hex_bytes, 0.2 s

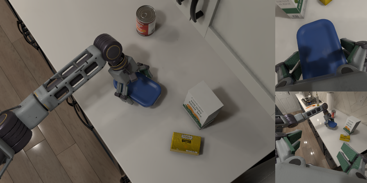R -23 971 -15, -20 54 82, 95 33 1, 112. L -1 1272 474, 42 86 -29, -56 0 -83, 112. Camera 1311, 0 94 34, 100 0 0

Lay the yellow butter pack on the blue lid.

7FD7FC7FC80080080000281280C7AE80080080000A
